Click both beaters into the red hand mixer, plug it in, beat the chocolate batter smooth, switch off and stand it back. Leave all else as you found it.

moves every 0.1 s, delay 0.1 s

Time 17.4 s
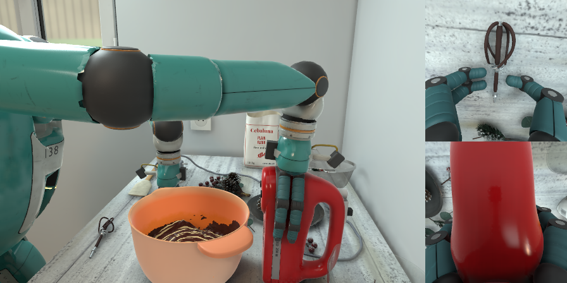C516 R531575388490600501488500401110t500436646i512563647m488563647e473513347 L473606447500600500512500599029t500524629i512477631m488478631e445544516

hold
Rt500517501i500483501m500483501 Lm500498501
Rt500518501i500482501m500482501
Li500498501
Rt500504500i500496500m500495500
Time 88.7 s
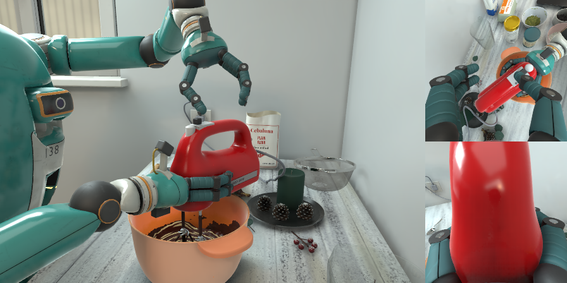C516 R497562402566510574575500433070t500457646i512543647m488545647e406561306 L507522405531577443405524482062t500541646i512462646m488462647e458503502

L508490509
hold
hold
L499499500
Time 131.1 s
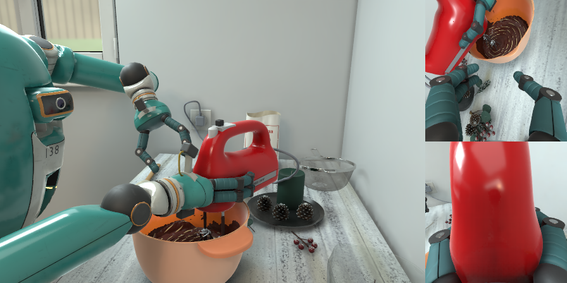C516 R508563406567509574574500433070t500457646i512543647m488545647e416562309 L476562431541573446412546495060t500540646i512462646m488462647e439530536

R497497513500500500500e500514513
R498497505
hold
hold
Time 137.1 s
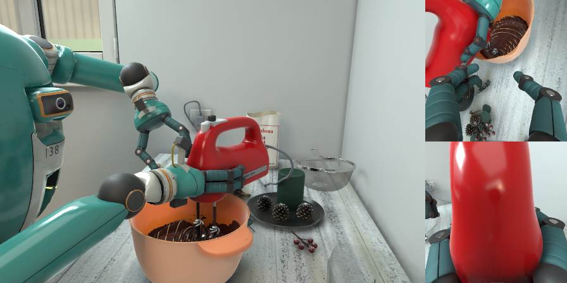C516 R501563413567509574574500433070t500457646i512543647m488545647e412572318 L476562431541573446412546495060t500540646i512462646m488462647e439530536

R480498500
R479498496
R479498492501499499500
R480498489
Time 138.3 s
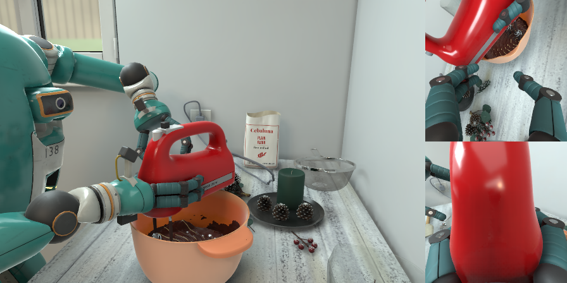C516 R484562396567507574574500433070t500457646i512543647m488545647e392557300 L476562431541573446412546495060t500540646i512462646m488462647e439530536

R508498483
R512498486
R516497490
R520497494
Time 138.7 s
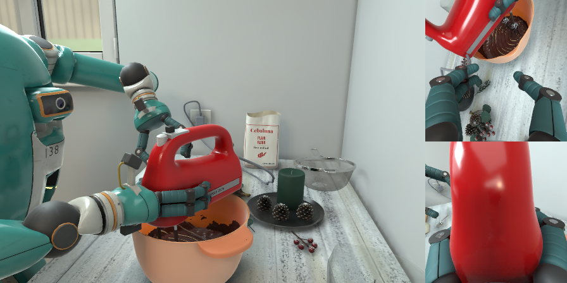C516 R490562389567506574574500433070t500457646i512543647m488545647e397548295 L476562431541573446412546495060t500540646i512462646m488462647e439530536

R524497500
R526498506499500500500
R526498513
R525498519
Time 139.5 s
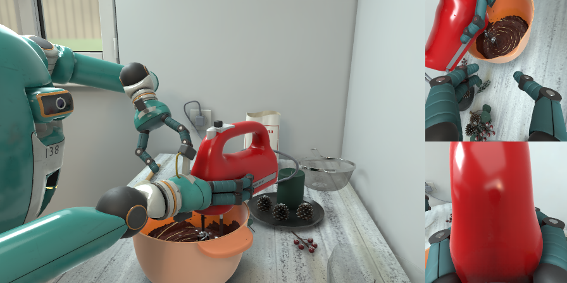C516 R508563405566509574575500433070t500457646i512543647m488545647e416559307 L476562431541573446412546495060t500540646i512462646m488462647e439530536

R496498523e501524522
R491497519e496521519
R487497515e492517514
R484499510e488514510
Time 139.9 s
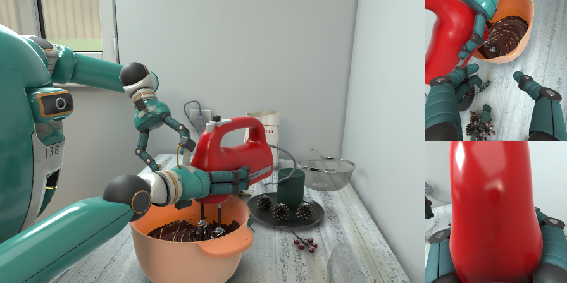C516 R504563413566509574575500433070t500457646i512543647m488545647e415569315 L476562431541573446412546495060t500540646i512462646m488462647e439530536

R481498505e484510505
R480498501e482507502
R479498498
R479498494501500499500e477504498
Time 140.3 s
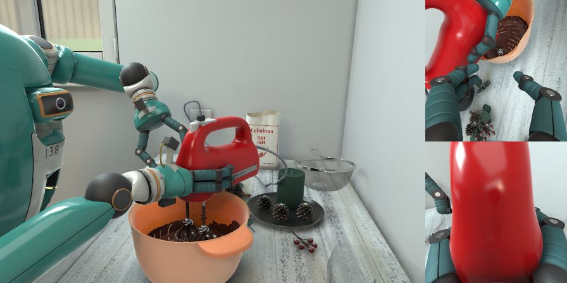C516 R495562412566509574575500433070t500457646i512543647m488545647e407572316 L476562431541573446412546495060t500540646i512462646m488462647e439530536

R480498491
R481498488501500499500
R483497485
R485498483501500499500
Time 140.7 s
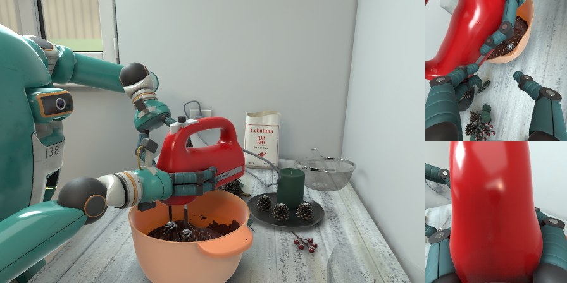C516 R487562406567508574574500433070t500457646i512543647m488545647e397570312 L476562431541573446412546495060t500540646i512462646m488462647e439530536

R488498482
R491498482
R494498489501499499500
hold
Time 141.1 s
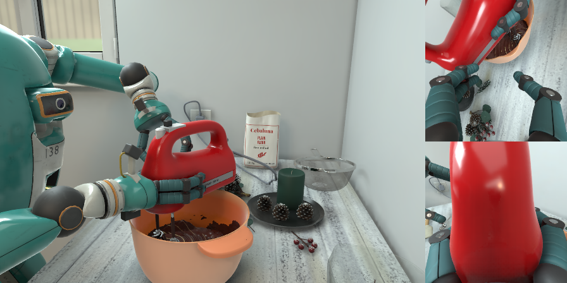C516 R484562400567507574574500433070t500457646i512543647m488545647e393562304 L476562431541573446412546495060t500540646i512462646m488462647e439530536

R500498500
hold
hold
hold
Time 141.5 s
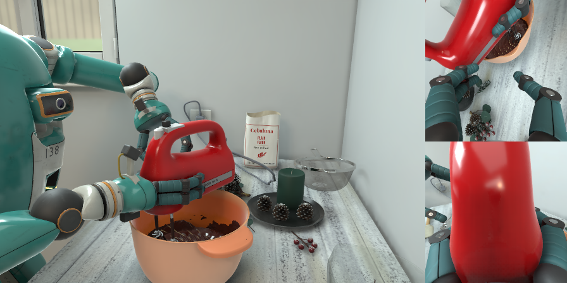C516 R484562400566507575575500433070t500457646i512543647m488545647e393562304 L476562431541573446412546495060t500540646i512462646m488462647e439530536

hold
R499498492
R499498483
R501498480
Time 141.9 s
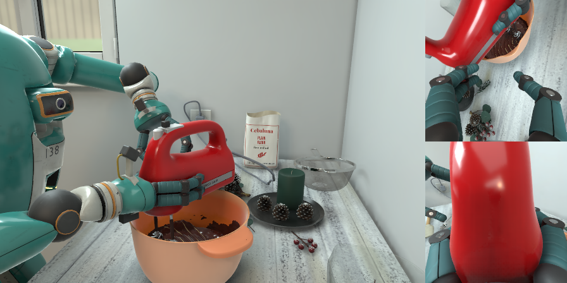C516 R484562396566507574575500433070t500457646i512543647m488545647e392558301 L476562431541573446412546495060t500540646i512462646m488462647e439530536

R504498482501500499500
R509498485
R514498488
R518497492
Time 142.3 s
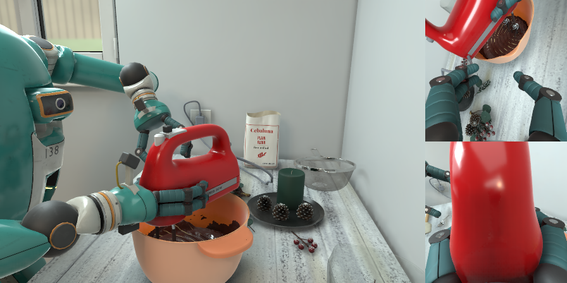C516 R489562390566506575575500434070t500457646i512543647m488545647e396548295 L476562431541573446412546495060t500540646i512462646m488462647e439530536

R521498496500501500500
R524497503
R526498509
R525497515499500500500
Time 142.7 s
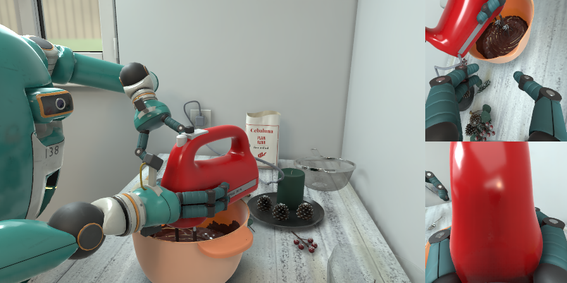C516 R500562392567507574574500433070t500457646i512543647m488546647e405548297 L476562431541573446412546495060t500540646i512462646m488462647e439530536

R524498520
R519498524499500500500
R514498526
R508498527500500501500
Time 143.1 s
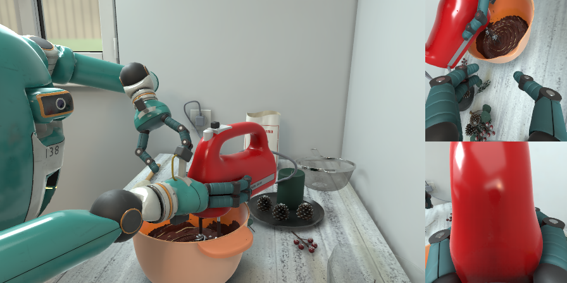C516 R507563401566508574575500433070t500457646i512543647m488545647e415557305 L476562431541573446412546495060t500540646i512462646m488462647e439530536

R502497526
R495498522500501500500
R490497518
R486498514
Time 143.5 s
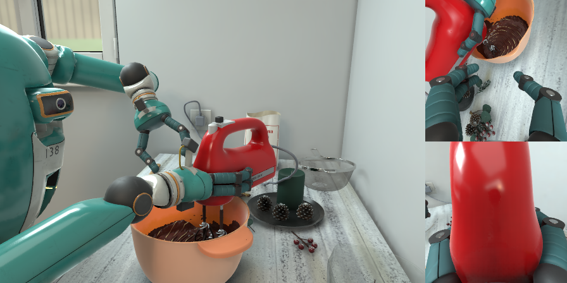C516 R506563411567509574574500433070t500457646i512543647m488545647e415569315 L476562431541573446412546495060t500540646i512462646m488462647e439530536

R484498510
R482498505
R481498501
R480498497501499499500
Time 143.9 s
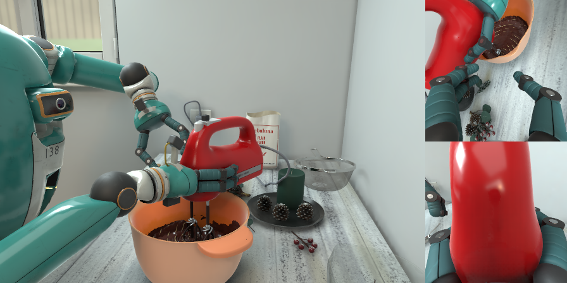C516 R499562413567509574574500433070t500457646i512543647m488545647e409573318 L476562431541573446412546495060t500540646i512462646m488462647e439530536

R479498494
R480498491e478498493
R482498489501500499500
R483498486
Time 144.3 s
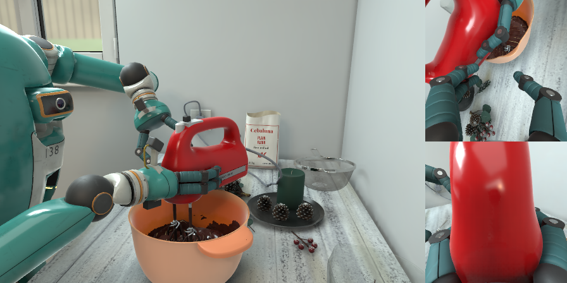C516 R489562409567508574574500433070t500457646i512543647m488545647e400572314 L476562431541573446412546495060t500540646i512462646m488462647e439530536

R485498484501500499500
R488498482
R490498481501500499500
R493498480
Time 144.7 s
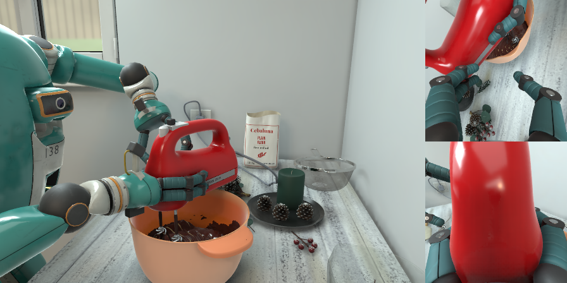C516 R484562401567507574574500433070t500457646i512543647m488545647e393565306 L476562431541573446412546495060t500540646i512462646m488462647e439530536

R496497480501499499500
R501498481
R504498482501500499500
R509498484
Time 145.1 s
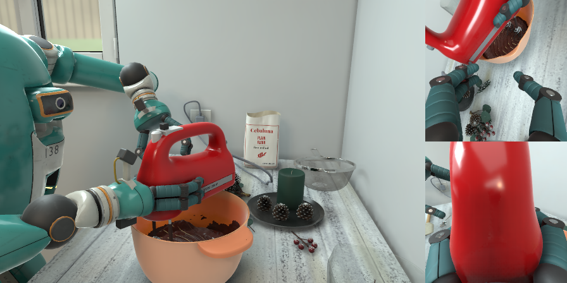C516 R485562392566506574575500433070t500457646i512543647m488545647e393553298 L476562431541573446412546495060t500540646i512462646m488462647e439530536

R512497487
R517498491
R520497495
R524497502500500500500
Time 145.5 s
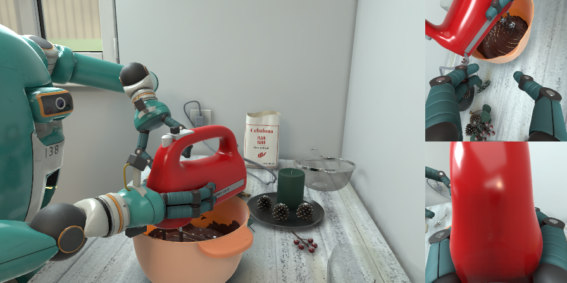C516 R493562389566506574575500433070t500457646i512543647m488545647e400546295 L476562431541573446412546495060t500540646i512462646m488462647e439530536

R526498507
R526498514500501500500
R524498519499501500500
R520497524
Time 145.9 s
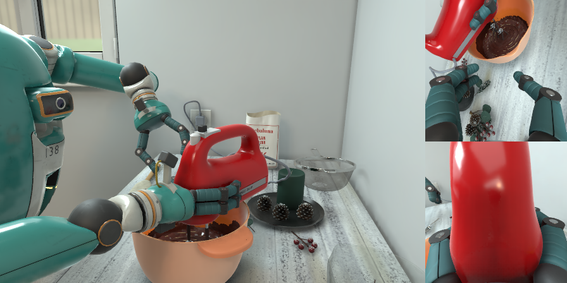C516 R504563396567508574574500433070t500457646i512543647m488545647e410552300 L476562431541573446412546495060t500540646i512462646m488462647e439530536

R515498526499500500500
R509498527
R503497526500500501500
R497497523
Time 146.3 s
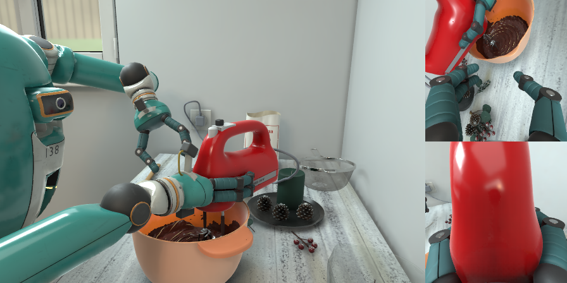C516 R507563407566509574575501433070t500457646i512543647m488545647e416563310 L476562431541573446412546495060t500540646i512462646m488462647e439530536

R492497519
R488499515
R485499511
R482498506
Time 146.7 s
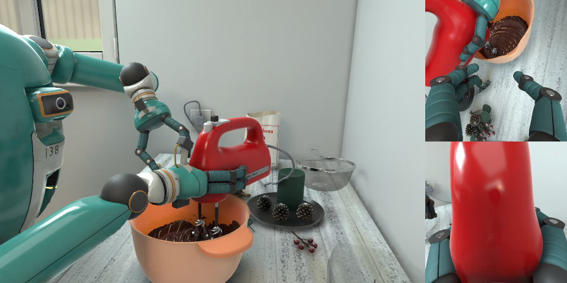C516 R503563413566510574574501433070t500457646i512543647m488545647e413571317 L476562431541573446412546495060t500540646i512462646m488462647e439530536

R480497502
R479498498501500499500
R480498495
R480499492501500499500
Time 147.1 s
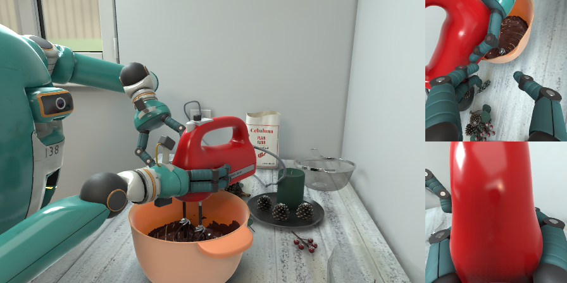C516 R495563412567509574574500433070t500457646i512543647m488545647e405573317 L476562431541573446412546495060t500540646i512462646m488462647e439530536

R481498489
R483498486
R485497484501499499500
R487498483
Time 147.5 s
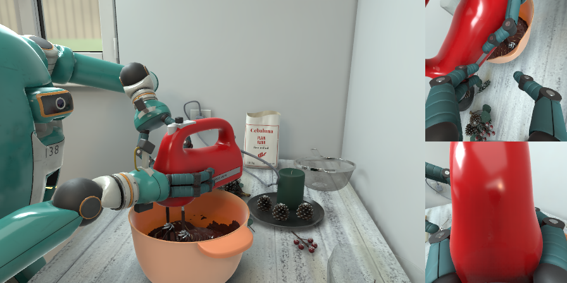C516 R487562405566508574575500433070t500457646i512543647m488545647e396569310 L476562431541573446412546495060t500540646i512462646m488462647e439530536

R490498482501500499500
R493498481
R495498480501500499500
R499497480
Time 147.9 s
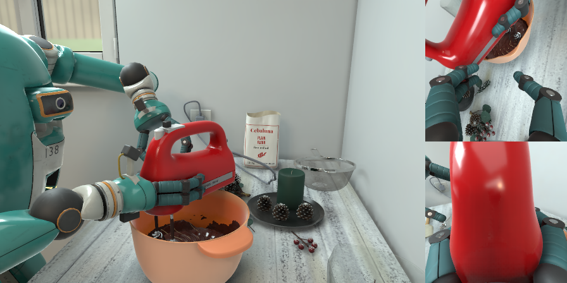C516 R484562398567507574574500433070t500457646i512543647m488545647e392559302 L476562431541573446412546495060t500540646i512462646m488462647e439530536

R503498482501500499500
R508498484
R512498486
R516497490
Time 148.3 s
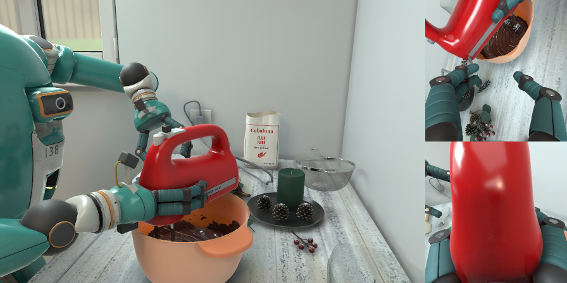C516 R488562390567506574574500433070t500457646i512543647m488545647e395549296 L476562431541573446412546495060t500540646i512462646m488462647e439530536

R519497494
R523497499
R525498505500500500500
R526498512499500500500
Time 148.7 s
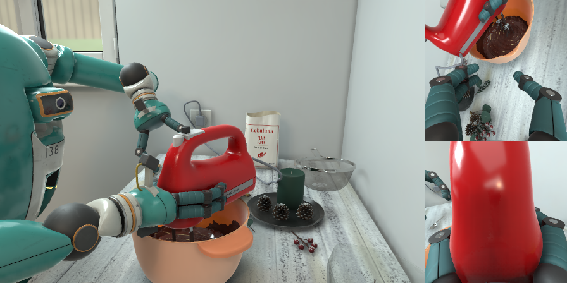C516 R498563391566507574575500433070t500457646i512543647m488545647e404547296 L476562431541573446412546495060t500540646i512462646m488462647e439530536

R524498516
R514497511
R503498504500501500500
R499498500
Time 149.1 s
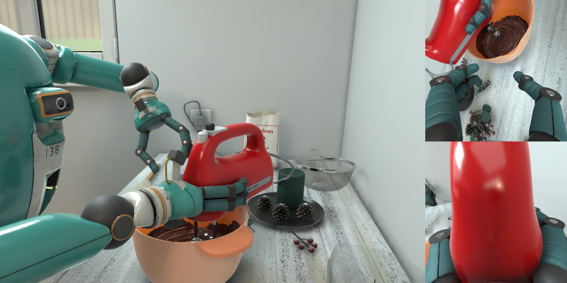C516 R503563395567508574574500433070t500457646i512543647m488545647e411551300 L476562431541573446412546495060t500540646i512462646m488462647e439530536

hold
hold
hold
hold
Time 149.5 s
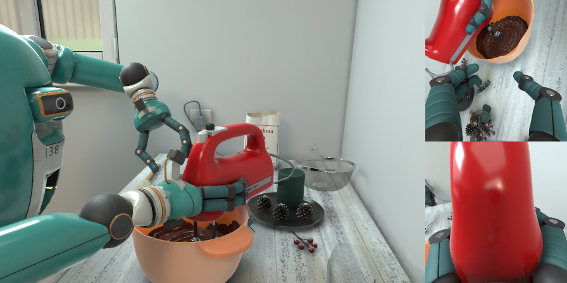C516 R503563395567508574574500433070t500457646i512543647m488545647e410552300 L476562431541573446412546495060t500540646i512462646m488462647e439530536

hold
hold
hold
hold
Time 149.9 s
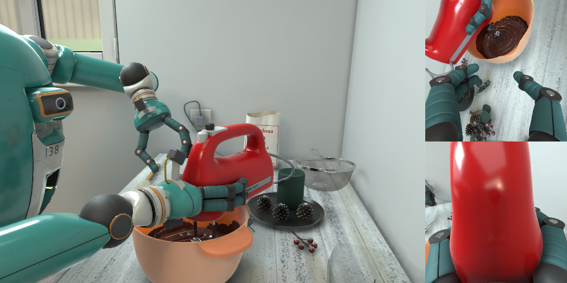C516 R503563395567508574574500433070t500457646i512543647m488545647e410552300 L476562431541573446412546495060t500540646i512462646m488462647e439530536

hold
hold
hold
hold
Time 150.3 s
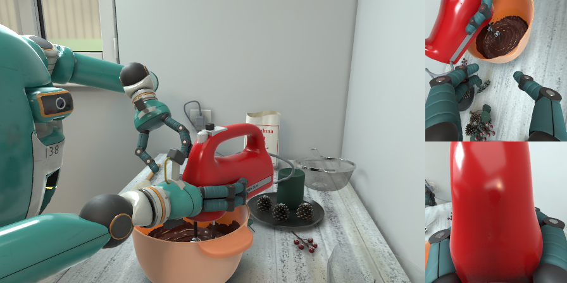C516 R503563395567508574574500433070t500457646i512543647m488545647e410552300 L476562431541573446412546495060t500540646i512462646m488462647e439530536

hold
hold
R503498505
R507498510500500500500
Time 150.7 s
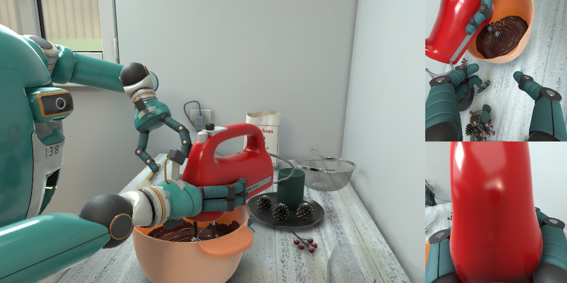C516 R504563395567508574574500433070t500457646i512543647m488545647e411553300 L476562431541573446412546495060t500540646i512462646m488462647e439530536

R508498513
R507498513500500500500
R505497514
R504497515500500500500e509510511
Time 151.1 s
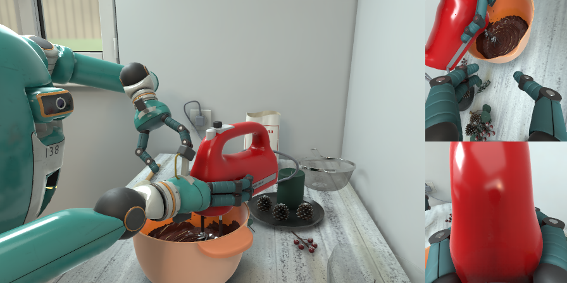C516 R507563401567508574574500433070t500457646i512543647m488545647e415558306 L476562431541573446412546495060t500540646i512462646m488462647e439530536

R502498515e508511511
R500498515500500500500e504514513
R498498515e501516514
R495496515e499515514
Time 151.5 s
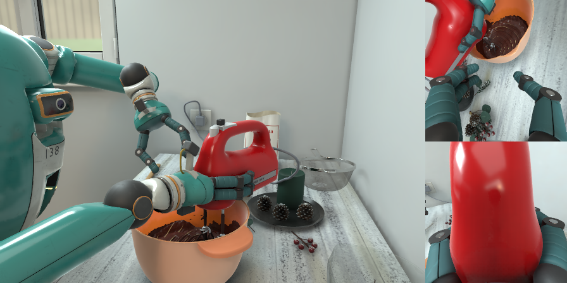C516 R508562408567509574574500433070t500457646i512543647m488545647e417564311 L476562431541573446412547495060t500540646i512462646m488462647e439530536

R491499514e495515513
R487498512e491515512
R481498509
R475499504
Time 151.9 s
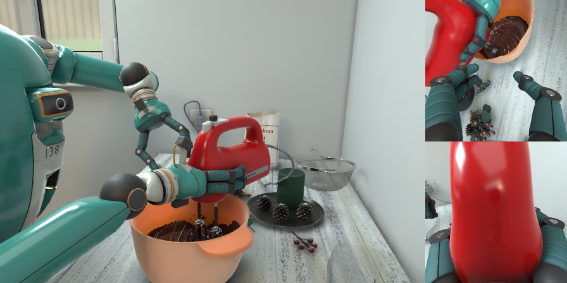C516 R502563413567509574574500433070t500457646i512543647m488545647e413570316 L476562431541573446412546495060t500540646i512462646m488462647e439530536

R468497495501500499500e468507498
R464497485e460499489
R467498475501500499500e462485476
R474498469502499498500e470471468
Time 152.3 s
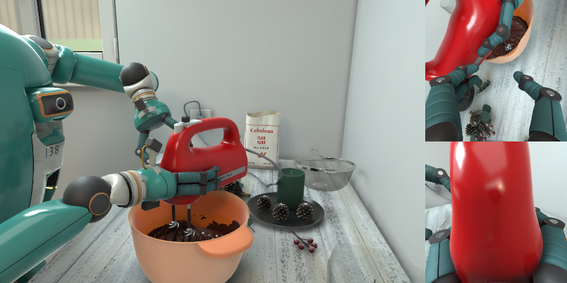C516 R487562405567508574574500433070t500457646i512543647m488545647e398569311 L476562431541573446412546495060t500540646i512462646m488462647e439530536

R484499469e480465467
R493497473e491466473
R500498478e499470479
R505498482501500499500
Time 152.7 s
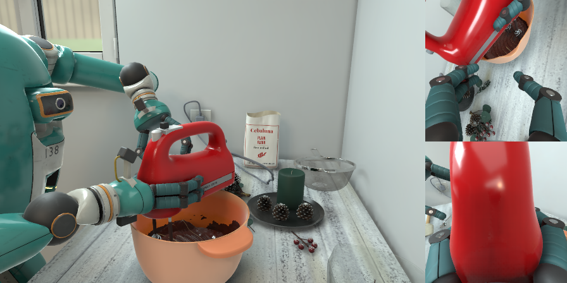C516 R484562395567507574575500433070t500457646i512543647m488545647e392555299 L476562431541573446412546495060t500540646i512462646m488462647e439530536

R508498485
R509498489
R511498492
R512498495
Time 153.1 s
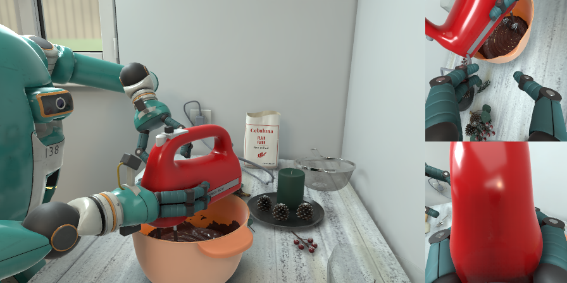C516 R488562390567506574575500433070t500457646i512543647m488545647e396548295 L476562431541573446412546495060t500540646i512462646m488462647e439530536

R512498497
R512497499500500500500
R513498500
R513497502
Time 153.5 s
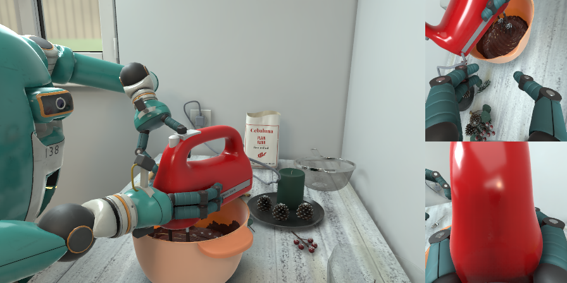C516 R494562389566506574575500433070t500457646i512543647m488545647e402546295 L476562431541573446412546495060t500540646i512462646m488462647e439530536

R512498504
R512498506
R512498506500501500500
R511498507
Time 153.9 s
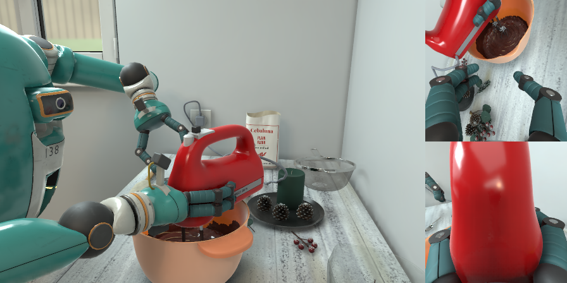C516 R499563391567507574574500433070t500457646i512543647m488545647e407548297 L476562431541573446412546495060t500540646i512462646m488462647e439530536

R511497509500500500500
R510498510
R510498511500500500500
R509499511
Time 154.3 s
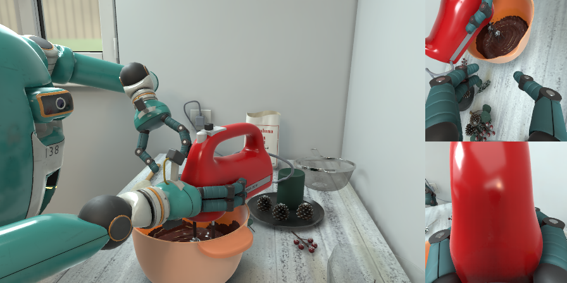C516 R504563395567507574574501433070t500457646i512543647m488545647e411552300 L476562431541573446412546495060t500540646i512462646m488462647e439530536

R508497512499500500500
R506497513
R505497514
R504498514
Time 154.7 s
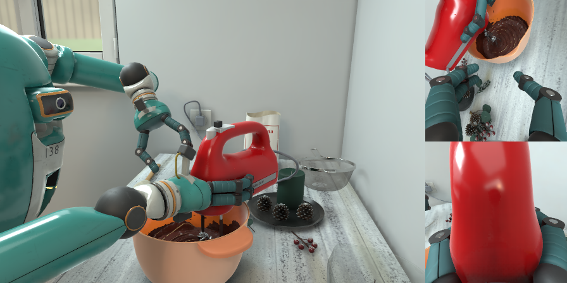C516 R507562402566509574575500433070t500457646i512543647m488545647e415558305 L476562431541573446412546495060t500540646i512462646m488462647e439530536

R502498515e505514513
R500498515500500500500e504514513
R497498516e501516514
R495498515e498516514
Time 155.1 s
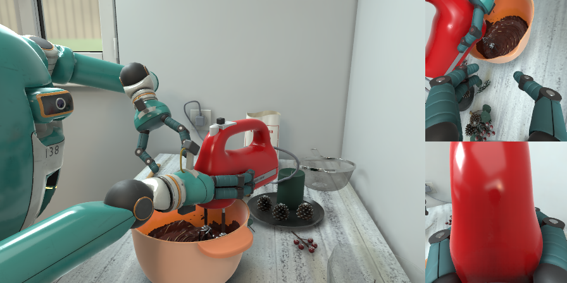C516 R507563409566509574575500433070t500457646i512543647m488545647e417564311 L476562431541573446412546495060t500540646i512462646m488462647e439530536

R491497514e495515514
R487498512e491515512
R481499509e485513508
R475498504e479511504
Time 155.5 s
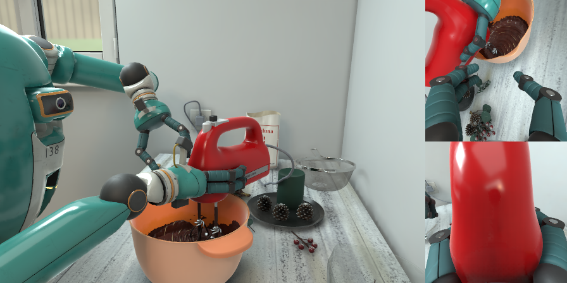C516 R502563413566509574575500433070t500457646i512543647m488545647e413571316 L476562431541573446412546495060t500540646i512462646m488462647e439530536

R468497495501500499500
R464499485501500499500e461499488
R467497475502500499500e461486477
R474497469e468472469
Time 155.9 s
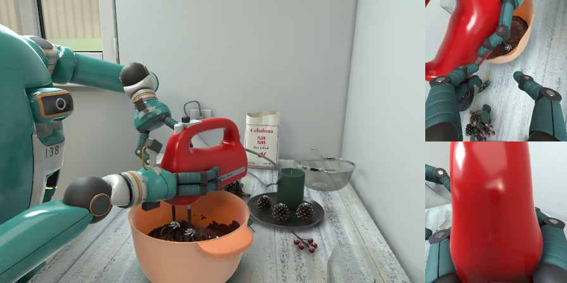C516 R488562407567508574574500433070t500457646i512543647m488545647e397570311 L476562431541573446412546495060t500540646i512462646m488462647e439530536

R484498470501499498500
R493499473
R500499477501500499500
R505497481
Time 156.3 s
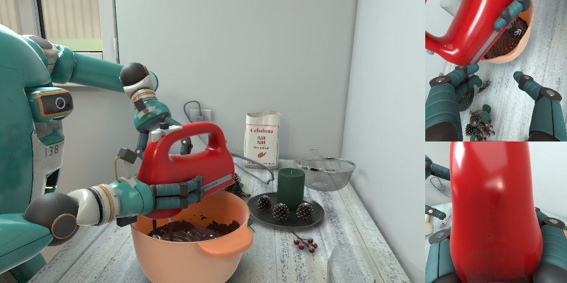C516 R484562395567506574574500433070t500457646i512543647m488545647e392555299 L476562431541573446412546495060t500540646i512462646m488462647e438530536

R508497486
R509498489
R511498492
R512498494
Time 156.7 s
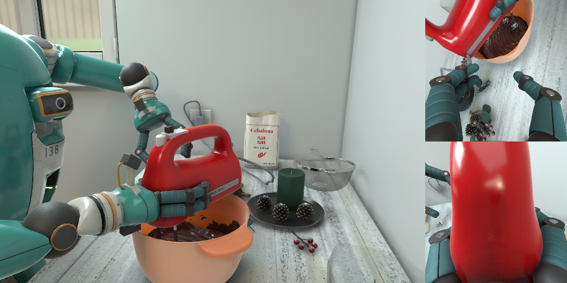C516 R489562389567506574574500433070t500457646i512543647m488545647e396548295 L476562431541573446412546495060t500540646i512462646m488462647e439530536

R512497497
R512497499
R513498501
R513498502500500500500
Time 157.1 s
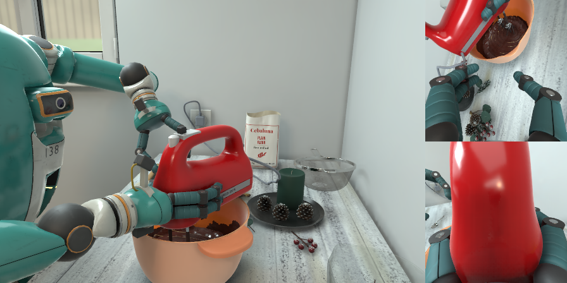C516 R494562389567506574574500433070t500457646i512543647m488545647e401546295 L476562431541573446412546495060t500540646i512462646m488462647e439530536

R512498504
R512498505
R512498506500500500500
R512498508
